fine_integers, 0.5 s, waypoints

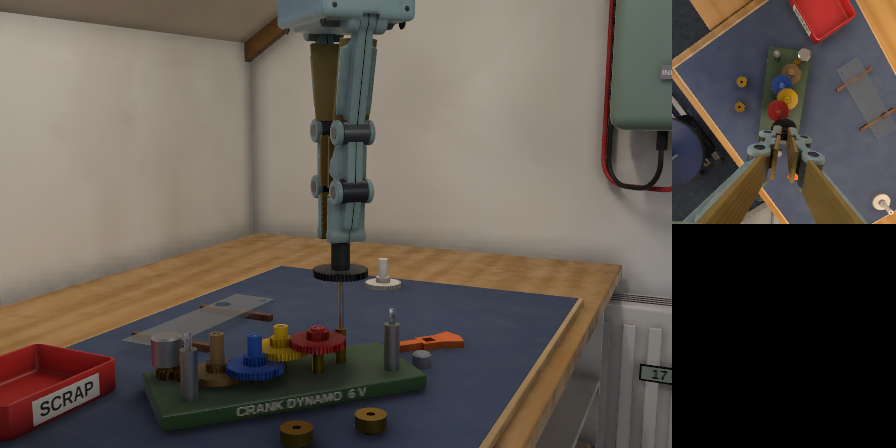R 858 -160 161, 1 0 -100, 75 -66 1, 10. Camera 570 426 259, 44 -88 -16, -89 -45 0
85759,-16011,16145,28561,12972,119,1009

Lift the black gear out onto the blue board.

87842,-19037,16959,28590,12985,35,0
